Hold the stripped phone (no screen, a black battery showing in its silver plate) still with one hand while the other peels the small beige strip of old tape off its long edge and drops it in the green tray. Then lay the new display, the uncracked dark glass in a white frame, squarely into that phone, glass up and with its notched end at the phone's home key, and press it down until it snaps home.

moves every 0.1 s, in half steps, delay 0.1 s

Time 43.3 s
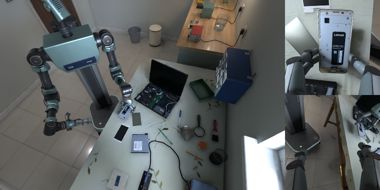C553 R377743374556562556583455466126t500425646i512574647m488574647e311718415 L458754404493599492415498553070t500547645i512460647m488460646e432721477

R568506501532510498500 L482518501500516500500
R566508505532508502500 L490514501500510500500
R567510509534508505500 L494514502
R567512515534508507500 L498514502
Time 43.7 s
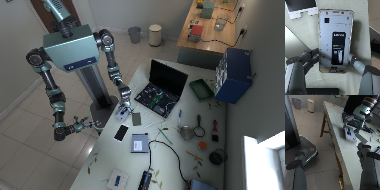C553 R392744375560546565580466450126t500425646i512574647m488574647e325716411 L455758404492599494421498562070t500547645i512460647m488460646e427721477

R567514521531506508500 L498510502
R564514525531504510500 L500504502
R552512526527502510500 L500502502
R538510523519500508500
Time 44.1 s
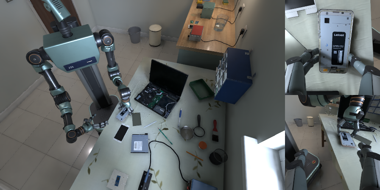C553 R407747380560533573580485441126t500425646i512574647m488574647e337713408 L455760404492599493421498562070t500547645i512460647m488461646e426722478

R527508520514500507500
R519506515510500507500
R513502511506500504500
R511502509504500502500
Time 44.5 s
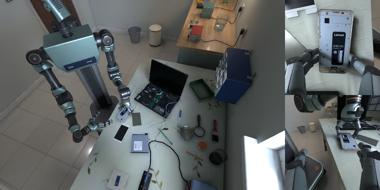C553 R413749384558528576580496440126t500425646i512574647m488574647e342710406 L455760404493599493421498562070t500547645i512460647m488461646e426722478

hold
R502498502502500500500 L500500502500500502500
hold
hold
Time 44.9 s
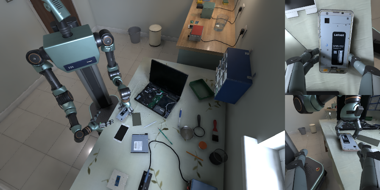C553 R414749384558527577580498440126t500425646i512574647m488574647e344710406 L455760404492599493421498562070t500547645i512460647m488461646e426722478

hold
hold
R498498504
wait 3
L498502502t500488499i500510499m500510499
Lt500499500i500500501m500500501
